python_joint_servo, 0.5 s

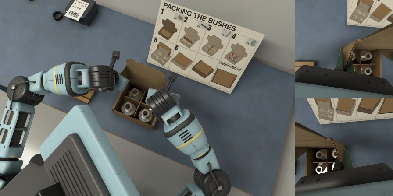R joints 131 31 -69 93 -105 96 49, 621 -139 136, 45 8 -89, 17 -98 0, 5. L joints 134 17 -73 86 -106 95 56, 621 41 136, 45 -9 -89, -18 -98 1, 5. Torso joints 279. Base. Camera 298 -208 990, 31 14 -94, 40 -92 0
right.servo_j([2.285, 0.536, -1.209, 1.631, -1.832, 1.682, 0.863])
right.gripper.move(0.005)
left.servo_j([2.335, 0.298, -1.277, 1.497, -1.852, 1.656, 0.976])
left.gripper.move(0.005)
torso.move(0.279)
base.move(0.000, 0.000, 0.000)

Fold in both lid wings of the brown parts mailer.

right.servo_j([2.270, 0.549, -1.273, 1.857, -2.075, 1.700, 1.265])
right.gripper.move(0.000)
left.servo_j([2.337, 0.292, -1.363, 1.705, -2.083, 1.692, 1.389])
left.gripper.move(0.000)
